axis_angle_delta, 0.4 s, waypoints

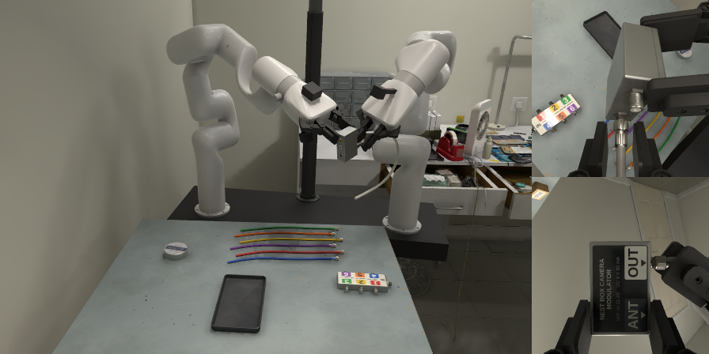R 430 101 371, 52 75 -41, -74 63 21, 44. L 398 166 344, 41 -57 -71, -58 -77 27, 20. Camera 1442 110 665, -91 -16 -38, -17 98 0

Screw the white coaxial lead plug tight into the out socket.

right position: 0.0 0.0 0.0; rotation: 0.94 0.31 -0.10 0.1; gripper: 3.4
left position: 0.4 -0.3 -0.5; rotation: -0.73 0.66 0.21 17.6
